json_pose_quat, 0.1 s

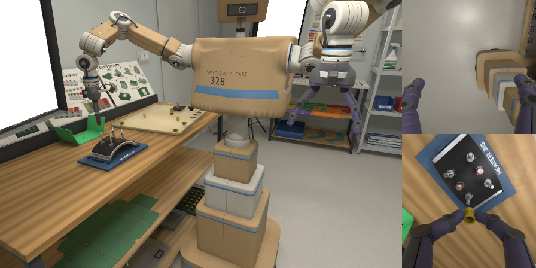R 359 -504 175, 1 0 -100, 63 77 0, 12, tips 0 -14 146, 0 15 146. L 387 332 285, 0 0 -100, 0 -100 0, 126, tips 0 75 146, 0 -74 147. Base. Camera 1003 299 485, -83 -41 -38, -44 90 -2
{"right": {"position": [0.359, -0.504, 0.175], "rotation": [0.003, 0.336, 0.942, 0.000], "gripper": 0.012, "thumb": [0.000, -0.014, 0.146], "index": [0.000, 0.015, 0.146]}, "left": {"position": [0.387, 0.332, 0.285], "rotation": [0.000, 1.000, 0.000, 0.000], "gripper": 0.126, "thumb": [0.000, 0.075, 0.146], "index": [0.000, -0.074, 0.147]}, "base": [0.000, 0.000, 0.000]}

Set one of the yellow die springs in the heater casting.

{"right": {"position": [0.360, -0.504, 0.175], "gripper": 0.000, "thumb": [0.000, -0.009, 0.144], "index": [0.000, 0.007, 0.143]}, "left": {"position": [0.389, 0.332, 0.285]}}
